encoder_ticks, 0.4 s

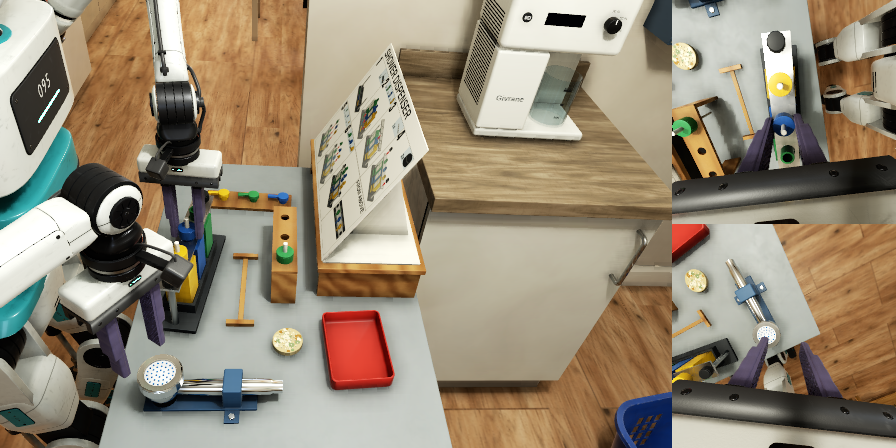R joints 119 80 -107 133 -79 95 88, 315 -321 1013, 0 0 -100, -59 -81 0, 50. L joints 134 -5 -130 109 134 -46 163, 337 -15 957, -1 0 -100, -100 9 1, 32. Torso joints 386. Base. Camera 481 -770 1638, 13 75 -65, 99 -8 10
3405,2961,828,3556,1152,3133,3052,50,3575,1995,575,3288,3573,1526,3903,32,386,0,0,2048

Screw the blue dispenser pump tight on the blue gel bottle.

3405,2960,828,3556,1152,3133,3052,50,3542,2024,604,3292,3512,1496,3731,22,386,0,0,2048
